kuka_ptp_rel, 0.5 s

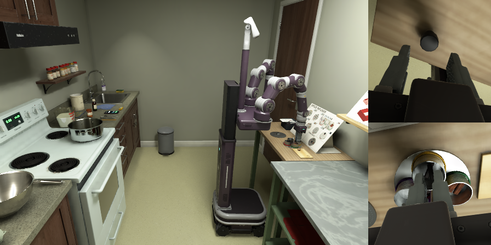R joints -20 28 45 89 0 18 16, 395 -66 46, 0 0 -100, 6 -100 0, 13. L joints 39 22 30 127 -34 0 10, 250 343 84, 0 0 -100, 27 -96 0, 54. Torso joints 790. Base. Camera -459 -1726 808, -2 94 -35, 100 2 0

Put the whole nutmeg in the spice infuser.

R: PTP_REL {A1 0.94, A2 -2.27, A3 -0.12, A4 1.77, A5 -0.09, A6 0.68, A7 1.40}
L: PTP_REL {A1 -0.02, A2 -0.10, A3 0.10, A4 -0.01, A5 0.01, A6 0.00, A7 0.01}
